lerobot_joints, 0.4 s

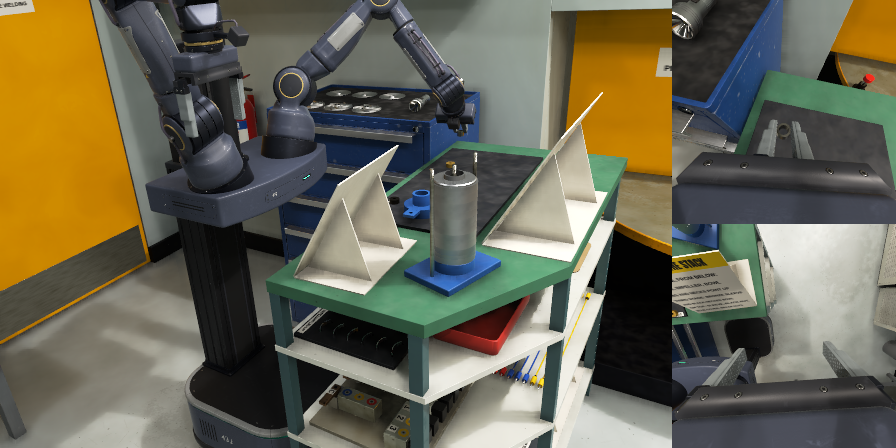R joints 11 -3 -5 90 -20 87 -16, 343 -401 1218, 0 0 -100, 0 -100 0, 110. L joints 24 39 -1 97 -85 61 -45, 425 546 958, -12 72 -68, 99 16 0, 19. Torso joints 588. Base. Camera 1067 -1106 1453, -52 75 -42, 84 54 -7
{"right_j1.pos": 11.3, "right_j2.pos": -3.1, "right_j3.pos": -4.9, "right_j4.pos": 90.3, "right_j5.pos": -19.5, "right_j6.pos": 87.1, "right_j7.pos": -16.2, "right_grip.pos": 100, "left_j1.pos": 24.4, "left_j2.pos": 39.1, "left_j3.pos": -0.8, "left_j4.pos": 97.0, "left_j5.pos": -85.1, "left_j6.pos": 61.0, "left_j7.pos": -45.5, "left_grip.pos": 17, "t1.pos": 588.0, "forward.pos": 0.0, "left.pos": 0.0, "turn_left.pos": 0.0}

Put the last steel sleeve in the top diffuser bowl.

{"right_j1.pos": 11.3, "right_j2.pos": -3.0, "right_j3.pos": -4.9, "right_j4.pos": 90.2, "right_j5.pos": -19.5, "right_j6.pos": 87.2, "right_j7.pos": -16.2, "right_grip.pos": 100, "left_j1.pos": 14.9, "left_j2.pos": 34.6, "left_j3.pos": 3.2, "left_j4.pos": 106.4, "left_j5.pos": -90.0, "left_j6.pos": 62.0, "left_j7.pos": -46.4, "left_grip.pos": 0, "t1.pos": 587.3, "forward.pos": 0.1, "left.pos": -0.1, "turn_left.pos": 0.0}
